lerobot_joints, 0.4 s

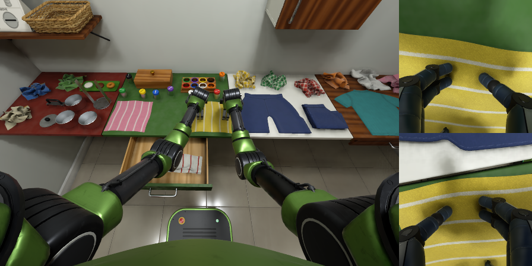R joints -7 31 70 -9 -62 -167, 718 -163 817, 0 0 -100, -100 10 0, 39, tips 0 -29 145, 12 28 147, -12 27 147. L joints -21 40 55 -16 -58 -155, 723 -3 817, -1 0 -100, 100 0 -1, 39, tips 0 29 145, 12 -27 147, -12 -28 147. Torso joints 573. Base. Head 0 57. Camera 103 -1 1565, 54 0 -84, 0 -100 0
{"right_j1.pos": -6.5, "right_j2.pos": 31.3, "right_j3.pos": 69.7, "right_j4.pos": -8.8, "right_j5.pos": -62.0, "right_j6.pos": -166.6, "right_grip.pos": 31, "right_thumb_x.pos": 0.0, "right_thumb_y.pos": -28.6, "right_thumb_z.pos": 145.4, "right_index_x.pos": 11.5, "right_index_y.pos": 27.6, "right_index_z.pos": 146.7, "right_middle_x.pos": -11.5, "right_middle_y.pos": 27.4, "right_middle_z.pos": 146.6, "left_j1.pos": -21.3, "left_j2.pos": 39.9, "left_j3.pos": 54.9, "left_j4.pos": -15.7, "left_j5.pos": -57.9, "left_j6.pos": -154.9, "left_grip.pos": 31, "left_thumb_x.pos": 0.0, "left_thumb_y.pos": 28.7, "left_thumb_z.pos": 145.4, "left_index_x.pos": 11.5, "left_index_y.pos": -27.4, "left_index_z.pos": 146.7, "left_middle_x.pos": -11.5, "left_middle_y.pos": -27.5, "left_middle_z.pos": 146.9, "t1.pos": 573.2, "forward.pos": 0.0, "left.pos": 0.0, "turn_left.pos": 0.0, "pan.pos": 0.1, "tilt.pos": 57.4}

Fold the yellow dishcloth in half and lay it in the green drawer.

{"right_j1.pos": -6.5, "right_j2.pos": 31.4, "right_j3.pos": 69.0, "right_j4.pos": -8.7, "right_j5.pos": -61.8, "right_j6.pos": -166.6, "right_grip.pos": 15, "right_thumb_x.pos": 0.0, "right_thumb_y.pos": -23.6, "right_thumb_z.pos": 145.4, "right_index_x.pos": 11.5, "right_index_y.pos": 21.5, "right_index_z.pos": 146.7, "right_middle_x.pos": -11.5, "right_middle_y.pos": 21.1, "right_middle_z.pos": 146.8, "left_j1.pos": -21.4, "left_j2.pos": 40.1, "left_j3.pos": 54.0, "left_j4.pos": -15.7, "left_j5.pos": -57.5, "left_j6.pos": -154.8, "left_grip.pos": 14, "left_thumb_x.pos": 0.0, "left_thumb_y.pos": 22.6, "left_thumb_z.pos": 145.5, "left_index_x.pos": 11.5, "left_index_y.pos": -20.8, "left_index_z.pos": 146.8, "left_middle_x.pos": -11.5, "left_middle_y.pos": -23.8, "left_middle_z.pos": 146.6, "t1.pos": 572.7, "forward.pos": 0.0, "left.pos": 0.0, "turn_left.pos": 0.0, "pan.pos": 0.1, "tilt.pos": 57.4}
